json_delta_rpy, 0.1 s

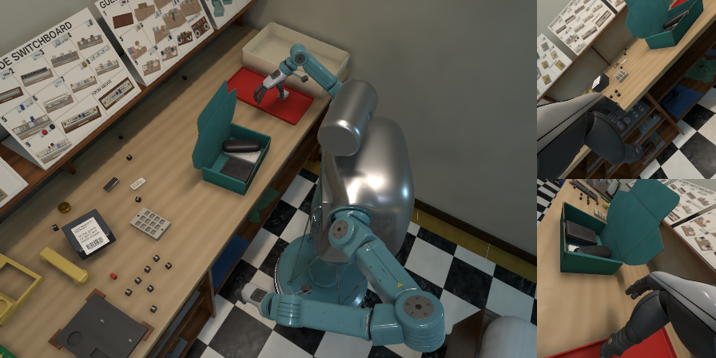R 360 -470 922, 1 1 -100, 92 39 1, 93, tips 15 -7 124, 21 100 126, 4 101 125. L 335 397 938, 0 0 -100, -87 50 0, 40, tips 15 -19 124, 21 -74 125, 4 -74 125. Base. Camera 354 730 2017, -2 -58 -81, -99 -8 8

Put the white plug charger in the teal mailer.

{"right": {"position": {"x": -5.2, "y": -14.0, "z": -1.2}, "rotation": {"roll": 0.2, "pitch": 0.0, "yaw": -4.7}, "grip": 0.95, "index": {"index_x": -0.1, "index_y": -2.2, "index_z": 0.4}, "middle": {"middle_x": 0.0, "middle_y": -3.3, "middle_z": 0.1}}}
